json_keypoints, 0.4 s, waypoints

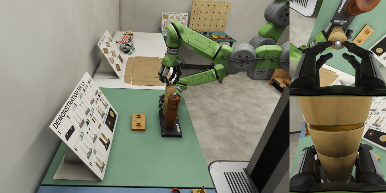R 631 -17 900, 48 87 -11, 88 -48 0, 24, tips 18 -20 146, 18 20 147, -18 20 147, -18 -20 147. L 620 -74 1026, 0 0 -100, 87 50 0, 27, tips 19 21 147, 18 -21 147, -18 -22 146, -18 21 147. Base. Camera 787 821 1480, -4 -85 -52, -100 2 5
{"right": {"points": [574.1, -121.5, 913.4, 611.9, -6.3, 900.3, 650.3, -27.2, 900.2], "thumb": [18.4, -19.9, 146.4], "index": [18.4, 19.8, 146.7], "middle": [-18.4, 20.0, 146.8], "ring": [-18.4, -20.0, 146.7]}, "left": {"points": [619.6, -73.6, 1146.2, 639.8, -62.3, 1026.1, 599.5, -85.7, 1026.2], "thumb": [18.9, 21.2, 146.7], "index": [18.4, -21.3, 146.6], "middle": [-18.4, -21.5, 146.4], "ring": [-18.4, 21.2, 146.5]}, "base": [0.0, 0.0, 0.000]}

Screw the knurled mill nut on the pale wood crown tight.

{"right": {"points": [573.9, -121.7, 913.1, 611.9, -6.6, 899.9, 649.9, -27.3, 899.8], "thumb": [18.4, -20.1, 146.4], "index": [18.4, 20.2, 146.8], "middle": [-18.4, 20.3, 147.0], "ring": [-18.4, -20.3, 146.8]}, "left": {"points": [628.9, -61.5, 1146.7, 631.9, -37.7, 1026.7, 626.0, -84.9, 1026.7], "thumb": [18.9, 21.3, 146.7], "index": [18.4, -21.9, 146.7], "middle": [-18.4, -21.6, 146.3], "ring": [-18.4, 21.0, 146.8]}, "base": [-0.6, 0.0, 0.000]}
